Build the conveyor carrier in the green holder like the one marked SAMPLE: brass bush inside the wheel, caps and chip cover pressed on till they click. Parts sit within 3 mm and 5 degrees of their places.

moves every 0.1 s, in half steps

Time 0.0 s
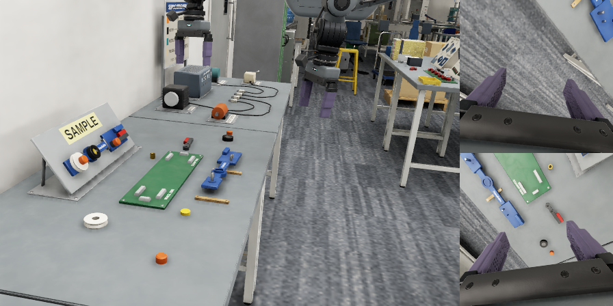C520 R477556600502600491415506553094e447455666 L567576553492600503458494590094e641484562

hold
B500500498
B501501493
B503503486
B504504479
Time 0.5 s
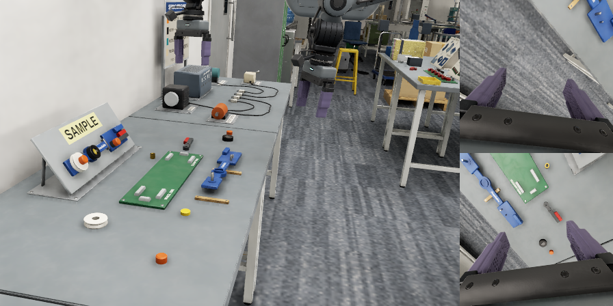C520 R475556603502600491417506555094e448455669 L564576553492600503460494592094e639484560

B505505473
B506506467
B508507460
B509508454
B510509449
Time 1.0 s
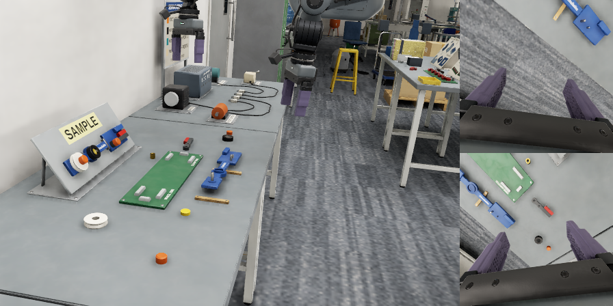C520 R470556614501600491425506566094e452455685 L552576553492600504473494596094e626484550

B510509444
B511510438
B513511434
B514512431
B514512427
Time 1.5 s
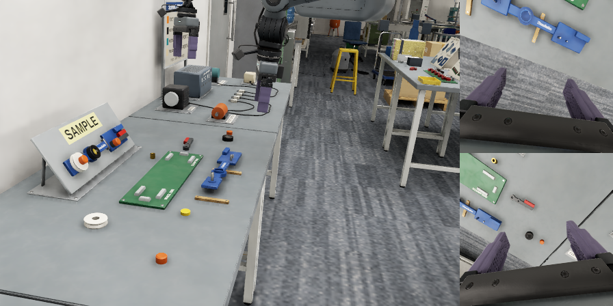C520 R465556640498600491446507584094e465455710 L527576559494600506500494600094e601484537

B514513424
B515513422
B516513420
B516513419
B516514418
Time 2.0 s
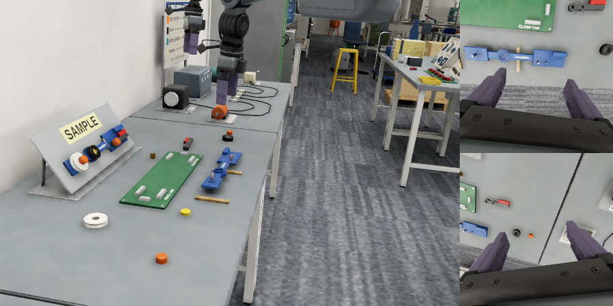C520 R468556667496600492471507595094e489455737 L505576572496600508527494596094e566484531

B515514418
B515513419
B516513420
B516513421
B515513423
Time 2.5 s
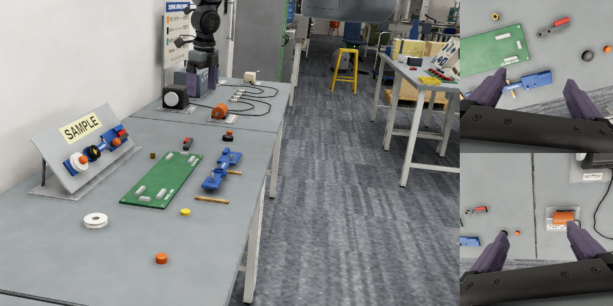C520 R481556698493600494505507600094e521455755 L483576596499600508558494581094e530484535

B514512426
B513512430
B512511434
B512511438
B511510442
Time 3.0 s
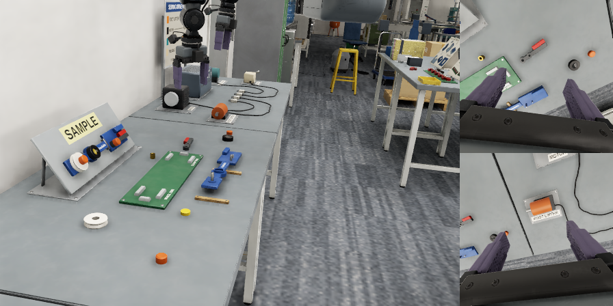C520 R497556717492600496531506595094e552455762 L473576618501600509577494563094e502484547

B510509447
B509508453
B508507459
B506506465
B505505471
